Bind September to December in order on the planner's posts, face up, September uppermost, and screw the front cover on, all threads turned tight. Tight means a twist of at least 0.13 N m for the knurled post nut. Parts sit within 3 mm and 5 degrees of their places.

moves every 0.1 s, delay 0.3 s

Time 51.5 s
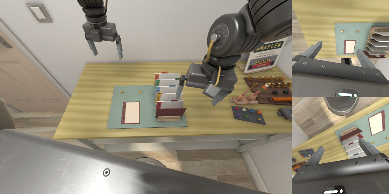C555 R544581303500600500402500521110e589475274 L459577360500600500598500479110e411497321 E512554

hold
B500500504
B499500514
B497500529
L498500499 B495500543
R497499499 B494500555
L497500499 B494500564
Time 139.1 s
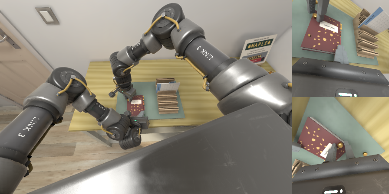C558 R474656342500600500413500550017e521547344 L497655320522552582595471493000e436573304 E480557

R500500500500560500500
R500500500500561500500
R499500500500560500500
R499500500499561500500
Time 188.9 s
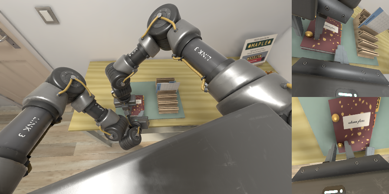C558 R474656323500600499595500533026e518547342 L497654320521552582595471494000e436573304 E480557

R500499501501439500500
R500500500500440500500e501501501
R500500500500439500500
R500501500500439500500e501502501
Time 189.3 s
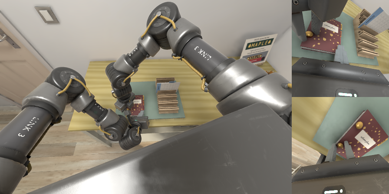C558 R474655323500600499540501592026e518546342 L497654320521553582595471494000e435573304 E480557

R500500501500439501500
R500501501500441501500e504504502
R500500501500449500500
R500500500500462500481
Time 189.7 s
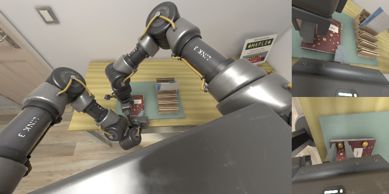C558 R474656323500600500459500591026e518546342 L497654320521552582595471494000e435573304 E480557

R500500501500493500500
R500501500500524500500
R500501500500546500500
R500501500499556500500
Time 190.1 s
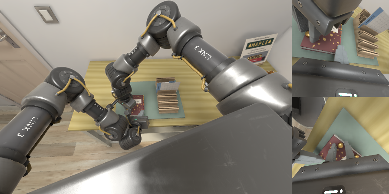C558 R475655324500600500414500550019e518545342 L497653320521552582596471494000e435573304 E480557

R500501500499561500500
R500501500499561500500
R500501500499561500500
R500501500499560500500
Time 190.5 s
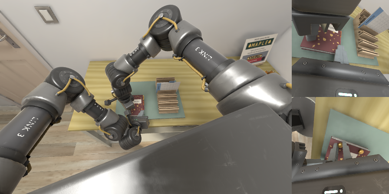C558 R474655324500600500459500591015e521550344 L497653320521552582596471494000e435573304 E480557

R500501500499561500500
R500501500499561500500e505511501
R500501500499561500500
R500501500499560500500
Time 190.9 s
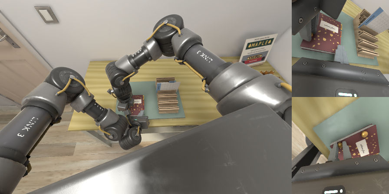C558 R474655323500600500540500592015e524557345 L497653320521552582595471494000e435573304 E480557

R500501500499561500500e505508501
R500501501499561500500e501503500
R500500501499561500500e501502500
R500500501499561500500e500500500
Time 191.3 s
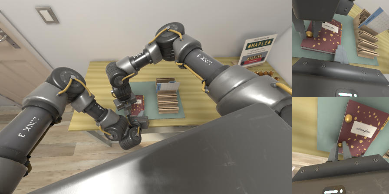C558 R474656324500600500595500532015e525561345 L497654320521552582595471494000e435573304 E480557

R500500501499560500500
R500500500500560500500e499498500
R500500500500561500500e499498500
R500500500499561500500e499497500
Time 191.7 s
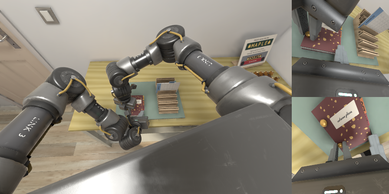C558 R474656324500600500587500451015e525562345 L497654320521552582595471494000e435573304 E480557

R500500500499561500500e500500500
R500500500499559500500e501503500
R500500500499552500500e499498500
R500500500499541500500
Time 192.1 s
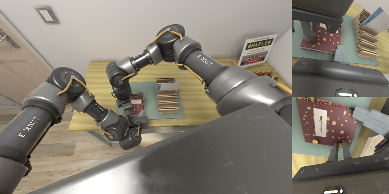C558 R474656323500600500522500403015e525561345 L497654320521552582595471494000e436573304 E480557

R500500500500524500500
hold
hold
hold
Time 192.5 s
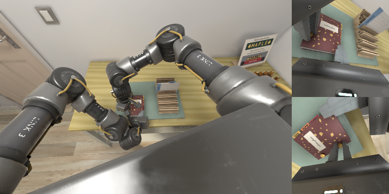C558 R474656324500600500458500409015e525562345 L497654320521552582595471494000e435573304 E480557

R500500500500483500511e498493500
R500500500500466500500
R500500500500451500500
R500500501500444500500e494486499
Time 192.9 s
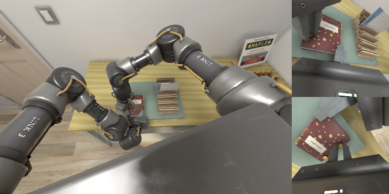C558 R474656323500600500457500410015e525561345 L497654320521552582595471494000e435573304 E480557

R500500501500440500500
R500500501500439500500
R500500501500439500500e494486498
R500500501500439500500 Le499502501
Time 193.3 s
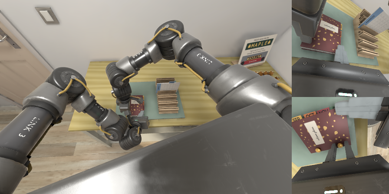C558 R474656324500600500523500403026e523556344 L497654320521552582595471494000e435573304 E480557

R500500500500439500500
R500500501500440500500
R500501500500440500500
R500500500500439501500e497494498
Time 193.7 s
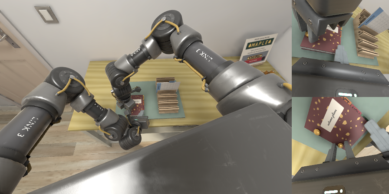C558 R474655323500600500588500452026e520549343 L497654320521552582595471494000e436573304 E480557

R500500501500439501500
R500501501500440500500e501500501
R500500501500440500500
R500500500500440500500e500502500
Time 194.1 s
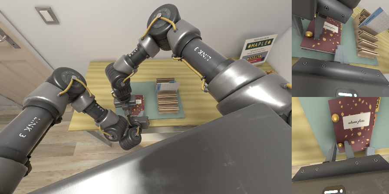C558 R475655323500600500595500532026e518546342 L497654320521552582595471494000e435573304 E480557

R500500501500439500500
R500501500500439500500e502502502
R500501501500439500500
R500500500500439501500e502501501
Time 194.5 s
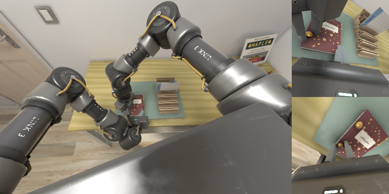C558 R474655323500600500540500592026e518546342 L497654320521553582595471494000e436573304 E480557

R500500501500439501500e499499499
R500500500500441500500e502504501
R500500501500449500500
R500500500500462500481
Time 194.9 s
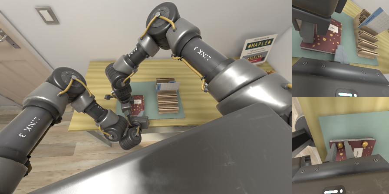C558 R475656323500600500459500591026e518546342 L497654320521553582595471494000e436573304 E480557

R500500501500493500500
R499500500500524500500
R500501500500546500500
R500500500500556500500
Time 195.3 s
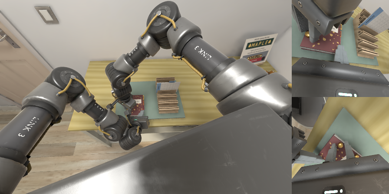C558 R475655324500600500414500550026e517545342 L497653320521553582595471494000e435573304 E480557

R500500500499560500500
R500500500500561500500
R500500501500560500500
R500500501499561500500
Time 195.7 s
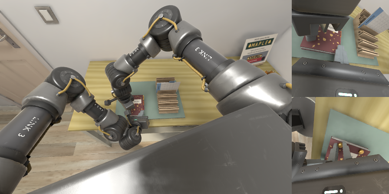C558 R474655323500600500459500591016e520551343 L497653320521553582595471494000e435573304 E480557

R500500501500561500500
R500500501500561500500e505511501
R500500500500560500500
R500500500500558500500
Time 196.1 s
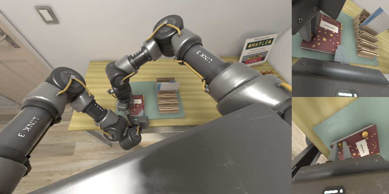C558 R475655324500600500541500591015e524557345 L497653320521553582595471494000e435573304 E480557

R499500499500546500500
R499500499499531500500
R499500499499523500500e499498500
R500500500500495500500e500500500 L500500500500500500500
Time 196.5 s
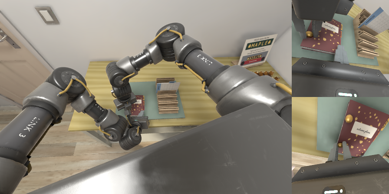C558 R475656324500600500594500535016e525562345 L497654320521553582595471494000e435573304 E480557

hold
hold
hold
hold
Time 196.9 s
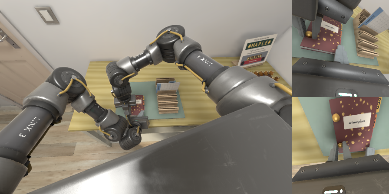C558 R475656323500600500598500522015e526563345 L497654320521552583595471493000e436573304 E480557

R500500501500518500500e497492500 L499503500499500500500
R500500501500537500500 L499505500
R500500501500548500500e499498500
R500500500500550500500e499496500 L499505500
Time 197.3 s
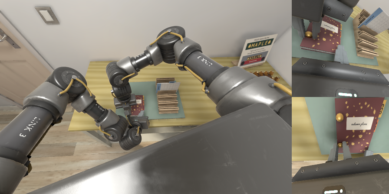C558 R475656323500600500597500523015e525562345 L497654320521552583595471494000e436573304 E480557

R500500500500550500500 L499504500498501500500
R500500500500550500500e502505500
R500500499499550500500e500500500
R500500499499550500500
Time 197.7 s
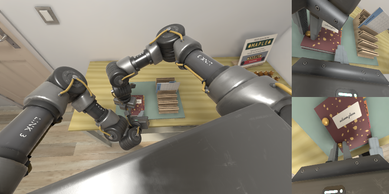C558 R475656324500600501592501460015e525561345 L497654320522552583595471494000e437572304 E480557

R500500499500550500500e500500500
R500500499500547500500e499497500
R500500499500531500500
R500500499499514500500
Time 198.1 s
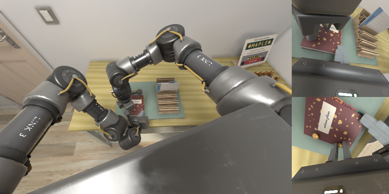C558 R475656324500600501547500412015e525562345 L497654320522552582595470493000e436572304 E480557

hold
hold
R500500499500500500515
hold
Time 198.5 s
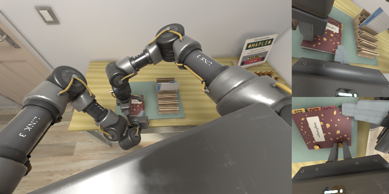C558 R475656324500600501513501401015e525561345 L497654320522552582595470493000e436572304 E480557

hold
hold
hold
hold
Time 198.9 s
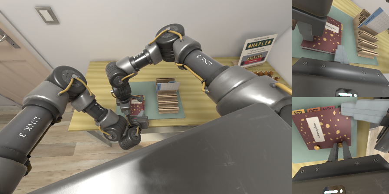C558 R474656324500600501513501401030e525561345 L497654320522552582595471493000e436572304 E480557

R500499501 L500503500
R500490501 L500496500
R501478502500500500512e502478503 L498488500499500500512
R503463505e503460504 L492481497
R505453510500500500532e509453505 L485478491500500500539
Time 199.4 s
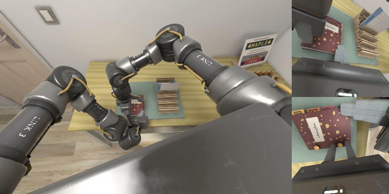C558 R474654324500600501513501401030e525560345 L497654320522553582595471493000e435572304 E480557

R508451516e515454505 L475479485e488478503
R510458519500500500523e516455502 L468481482500500501530e486477502
R509469517e513463500 L471485485e487483501
R506479512 L478490489e489490500
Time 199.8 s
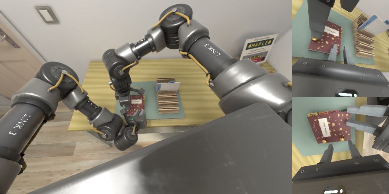C558 R476638327500600501513501401062e528544346 L492646317522553582595471493035e430566305 E480557

R502489506 L488496493e492499499
Le495500499
hold
hold
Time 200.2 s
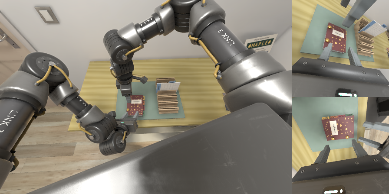C558 R479628332500600501513501401070e532533346 L482641312522553582596471493051e426561305 E480557

L500500500
hold
hold
hold
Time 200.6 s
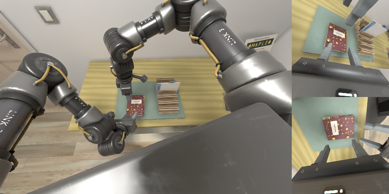C558 R479628333500600501513501401070e532533346 L482641312522554582596471493051e425562305 E480557

hold
hold
hold
hold
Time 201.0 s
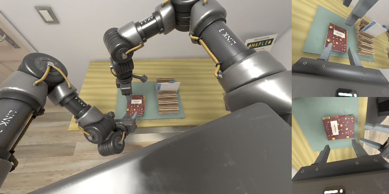C558 R479628333500600501513501401070e532533346 L482641312522553582596471493051e426562305 E480557

hold
hold
hold
hold
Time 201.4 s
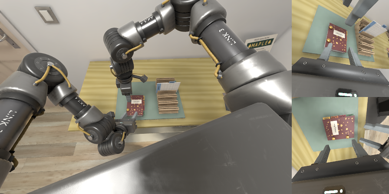C558 R479628333500600501513501401070e532533346 L482641312522553582596471493051e426562305 E480557

done
